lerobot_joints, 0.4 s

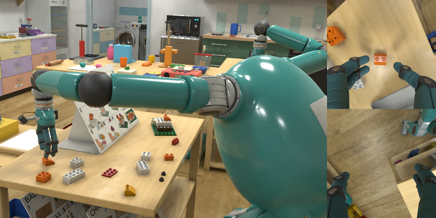R joints 129 145 -73 130 117 -107 -72, 248 -462 943, 0 1 -100, 0 100 1, 126, tips 0 -75 146, 12 74 147, -12 74 147. L joints 98 88 -70 78 -82 83 -1, 565 467 773, 1 0 -100, 97 -25 1, 48, tips 0 33 145, 12 -32 147, -12 -32 147. Torso joints 315. Base. Camera -402 1117 1251, 58 -77 -28, -79 -61 5
{"right_j1.pos": 129.0, "right_j2.pos": 144.8, "right_j3.pos": -73.3, "right_j4.pos": 130.2, "right_j5.pos": 116.8, "right_j6.pos": -106.7, "right_j7.pos": -72.0, "right_grip.pos": 100, "right_thumb_x.pos": 0.0, "right_thumb_y.pos": -74.9, "right_thumb_z.pos": 145.6, "right_index_x.pos": 11.5, "right_index_y.pos": 73.6, "right_index_z.pos": 146.7, "right_middle_x.pos": -11.5, "right_middle_y.pos": 73.6, "right_middle_z.pos": 146.7, "left_j1.pos": 98.3, "left_j2.pos": 88.3, "left_j3.pos": -70.4, "left_j4.pos": 78.3, "left_j5.pos": -82.2, "left_j6.pos": 82.6, "left_j7.pos": -0.9, "left_grip.pos": 38, "left_thumb_x.pos": 0.0, "left_thumb_y.pos": 33.2, "left_thumb_z.pos": 145.4, "left_index_x.pos": 11.5, "left_index_y.pos": -32.2, "left_index_z.pos": 147.1, "left_middle_x.pos": -11.5, "left_middle_y.pos": -32.1, "left_middle_z.pos": 146.7, "t1.pos": 315.0, "forward.pos": 0.0, "left.pos": 0.0, "turn_left.pos": 0.0}

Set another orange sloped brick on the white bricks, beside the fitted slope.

{"right_j1.pos": 129.0, "right_j2.pos": 144.8, "right_j3.pos": -73.3, "right_j4.pos": 130.2, "right_j5.pos": 116.8, "right_j6.pos": -106.7, "right_j7.pos": -72.1, "right_grip.pos": 100, "right_thumb_x.pos": 0.0, "right_thumb_y.pos": -74.9, "right_thumb_z.pos": 145.6, "right_index_x.pos": 11.5, "right_index_y.pos": 73.6, "right_index_z.pos": 146.8, "right_middle_x.pos": -11.5, "right_middle_y.pos": 73.6, "right_middle_z.pos": 146.8, "left_j1.pos": 95.4, "left_j2.pos": 87.5, "left_j3.pos": -71.0, "left_j4.pos": 78.6, "left_j5.pos": -82.9, "left_j6.pos": 79.0, "left_j7.pos": -0.4, "left_grip.pos": 31, "left_thumb_x.pos": 0.0, "left_thumb_y.pos": 28.0, "left_thumb_z.pos": 145.2, "left_index_x.pos": 11.5, "left_index_y.pos": -26.1, "left_index_z.pos": 146.9, "left_middle_x.pos": -11.5, "left_middle_y.pos": -26.2, "left_middle_z.pos": 146.5, "t1.pos": 315.0, "forward.pos": -0.1, "left.pos": 0.1, "turn_left.pos": 0.0}
